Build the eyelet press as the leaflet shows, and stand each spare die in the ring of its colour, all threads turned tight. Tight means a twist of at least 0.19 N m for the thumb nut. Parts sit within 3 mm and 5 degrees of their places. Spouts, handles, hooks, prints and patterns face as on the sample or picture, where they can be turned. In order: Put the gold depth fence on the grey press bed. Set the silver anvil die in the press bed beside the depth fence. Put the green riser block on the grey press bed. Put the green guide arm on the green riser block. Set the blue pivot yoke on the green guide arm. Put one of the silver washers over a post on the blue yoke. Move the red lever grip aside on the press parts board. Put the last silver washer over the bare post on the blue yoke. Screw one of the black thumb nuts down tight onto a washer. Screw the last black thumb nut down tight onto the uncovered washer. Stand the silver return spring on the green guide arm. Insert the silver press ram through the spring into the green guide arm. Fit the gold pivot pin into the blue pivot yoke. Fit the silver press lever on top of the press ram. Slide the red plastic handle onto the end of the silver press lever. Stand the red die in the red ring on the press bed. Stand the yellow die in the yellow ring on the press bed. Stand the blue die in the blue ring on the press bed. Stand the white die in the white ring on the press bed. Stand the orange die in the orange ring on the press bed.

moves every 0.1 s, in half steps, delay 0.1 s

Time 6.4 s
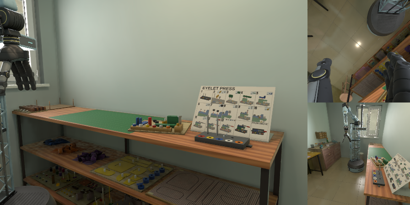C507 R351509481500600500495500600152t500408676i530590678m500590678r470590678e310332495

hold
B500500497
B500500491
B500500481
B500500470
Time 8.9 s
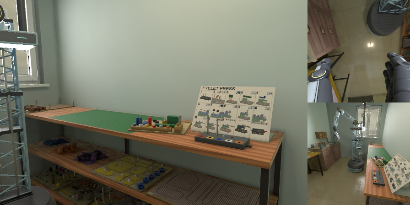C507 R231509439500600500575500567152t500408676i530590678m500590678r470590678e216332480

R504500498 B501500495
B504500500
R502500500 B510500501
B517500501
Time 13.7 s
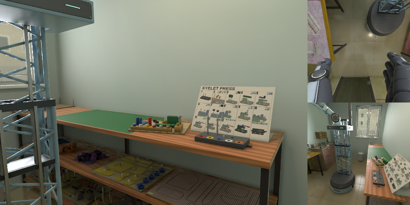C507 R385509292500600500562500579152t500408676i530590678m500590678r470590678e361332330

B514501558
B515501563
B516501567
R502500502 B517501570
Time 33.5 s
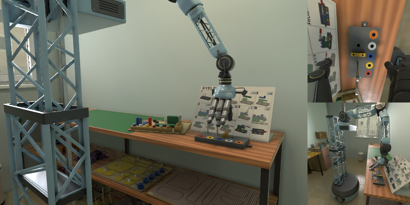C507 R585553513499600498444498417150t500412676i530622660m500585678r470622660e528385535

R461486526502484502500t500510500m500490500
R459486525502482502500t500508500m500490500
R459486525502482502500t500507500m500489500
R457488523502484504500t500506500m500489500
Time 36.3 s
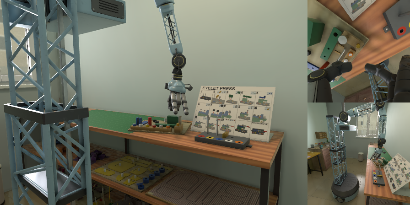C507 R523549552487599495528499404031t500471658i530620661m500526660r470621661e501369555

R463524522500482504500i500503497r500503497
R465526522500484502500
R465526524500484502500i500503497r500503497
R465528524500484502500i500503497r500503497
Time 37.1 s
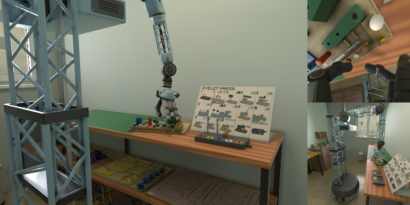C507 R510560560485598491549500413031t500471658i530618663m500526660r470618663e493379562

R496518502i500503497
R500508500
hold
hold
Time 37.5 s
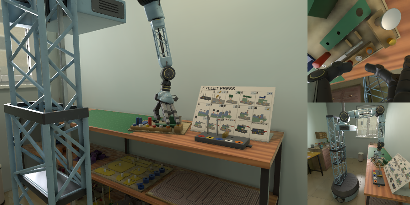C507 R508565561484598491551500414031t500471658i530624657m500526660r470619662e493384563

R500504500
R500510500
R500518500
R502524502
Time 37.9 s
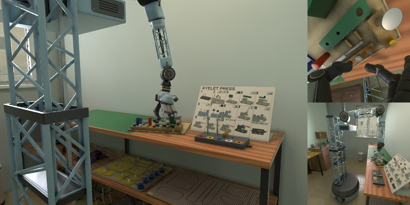C507 R508566561484598491551500414031t500471658i530625657m500526660r470619662e493386564

R502526502
R500524502
R498518498
R500510500
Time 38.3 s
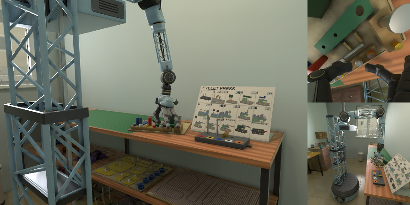C507 R508571561484598491551500414031t500471658i530625657m500526660r470619662e494390564

hold
hold
R500500500t500502500m500498500
Rt500505500m500495500
hold
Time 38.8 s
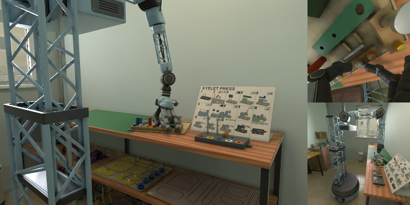C507 R509572561484598491551500414029t500472658i530625657m500525660r470619662e494391564

Rt500504500m500495500
Rt500503500m500495500
Rt500503500m500495500
Rt500503499m500495500
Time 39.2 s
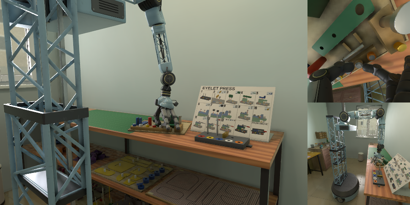C507 R509572561484598491551500414019t500477658i530625657m500519660r470619662e494391564

Rt500504499m500495500
Rt500504500m500499500
Rt500501500m500500499
Rt500501499i500499501m500495498r500505496
Rt500503498i500493506m500491496r500502499
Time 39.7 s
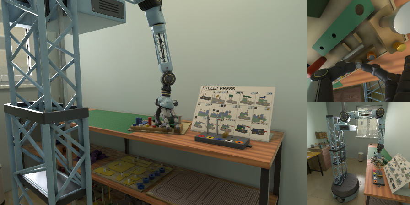C507 R509572561484598491551500414014t500480658i530625657m500517661r470619662e494391564

Rt500504497m500488495r500497503
Rt500505497i500492506r500492506
Rt500506496i500492506r500492506
Ri500492506r500492506
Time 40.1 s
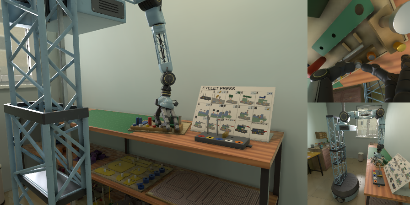C507 R509572561484598491551500414014t500479658i530617664m500516661r470615665e494391564

Ri500492505r500492505
R500498500i500492505r500492505
R500490500i500492505
R500476500i500492505r500494503
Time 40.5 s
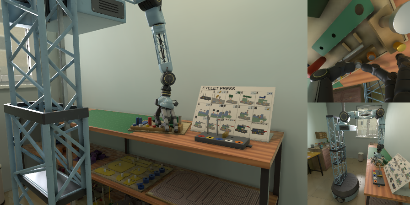C507 R509572561484598491551500414014t500479658i530607670m500516661r470606671e494390564

R500454500i500492505r500495503
R502434498i500494503r500495503
R511418491500504500500m500489494r500496502
R524408483500510500500e494418483
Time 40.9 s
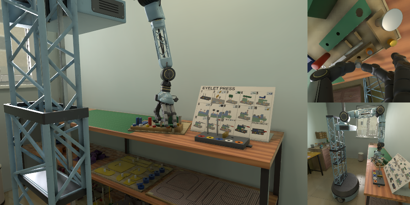C507 R509563561485598491551500414014t500479658i530599675m500516661r470601674e493382563

R544402471500518500500i500498501r500499500e503416474
R559402461500524502500i500497501r500498500
R572410452500530502500
R583424447500532502500r500497501
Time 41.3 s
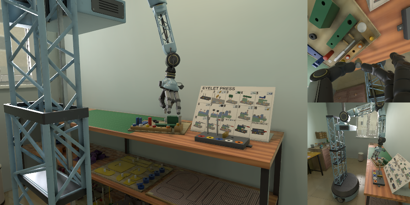C507 R517543556484599494540501408014t500479658i530596676m500516661r470598675e495364557

R592446440498532502500
R600468437498530500500
R605486434500530500500
R609496430500530500500
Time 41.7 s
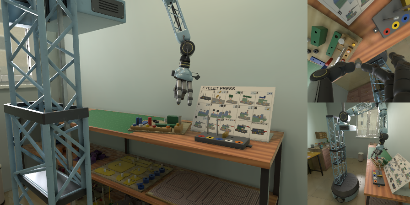C507 R538531543483598498515500401014t500479658i530594676m500516661r470595676e507357545

R609500428500532500500
R609502428500530500500e559530461
R609500430500530500500
R609502430500530500500
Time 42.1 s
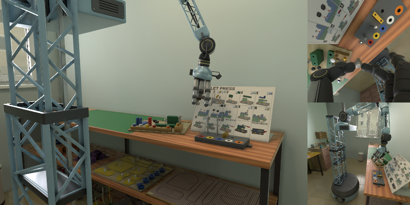C507 R561531528482598502493500400014t500479658i530594676m500516661r470595676e520363537

R609506430500532498500
R605516430500532498500
R596528437500528498500
R581542449500524500500
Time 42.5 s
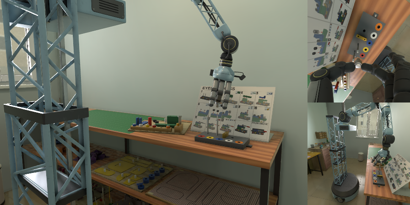C507 R581533515482598505473500404014t500479658i530594676m500516661r470595676e529370529

R557560464500516498500
R535574478500510498500
R513586491e522576486
R502590498e513578495
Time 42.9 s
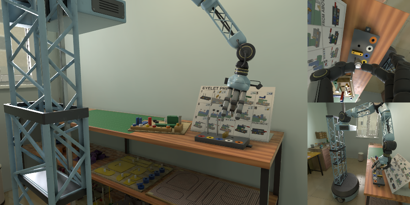C507 R594545507483598507460500408014t500479658i530594676m500516661r470595676e539384521

R498586502
R498574502
R498552500
R498532500
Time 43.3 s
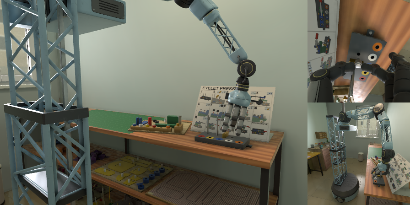C507 R595562506483598507460500408014t500479658i530594676m500516661r470595676e541400519

R500514502
hold
hold
hold
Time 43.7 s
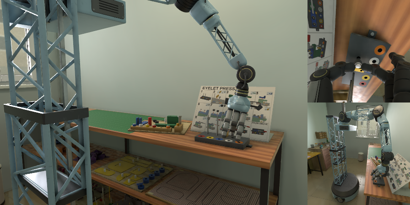C507 R595567506484598507460500408014t500479658i530594676m500516661r470595676e542404519

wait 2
R500502498
R500506498502500500500
R500510498
R500512500
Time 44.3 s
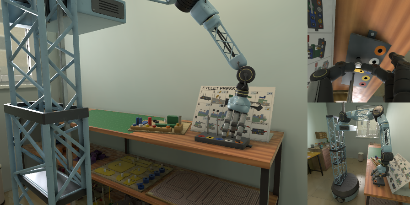C507 R595568506483598508460501408014t500479658i530594676m500516661r470595676e542405518

R500512500
R500510500
R500510500
R500512500
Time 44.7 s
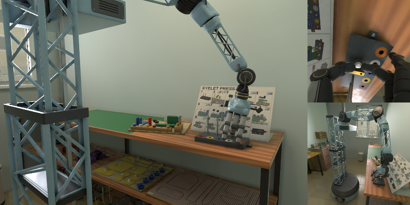C507 R595570506483598508460501408014t500479658i530594676m500516661r470595676e542407517

R500512500
R500512500
hold
hold
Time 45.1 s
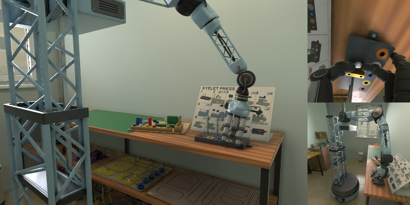C507 R595573506483598508460500408014t500479658i530597675m500516661r470595676e542409517

R500500502
hold
Rt500505498i500498501m500491496
Rt500502499i500499500m500497498
